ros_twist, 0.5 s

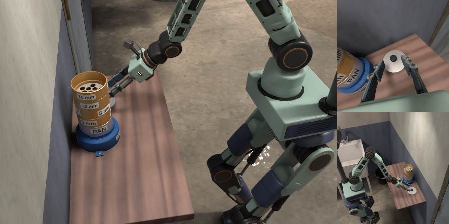R 567 -202 924, 72 -22 -66, -29 -96 -1, 58. Camera 628 863 1748, -18 -72 -67, -97 25 0

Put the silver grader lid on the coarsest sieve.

twist: {linear: {x: 0.034, y: -0.011, z: -0.038}, angular: {x: -0.02, y: 0.00, z: -0.02}}
gripper: {position: 0.058}
